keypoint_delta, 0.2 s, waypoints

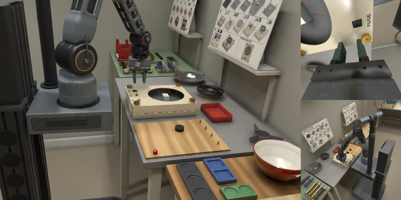R -32 403 1163, 0 100 -1, -99 0 -14, 32. Base. Camera 501, 2 40 92, 100 -5 0

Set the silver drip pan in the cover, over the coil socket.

R499500500501500500501500500 B521500500
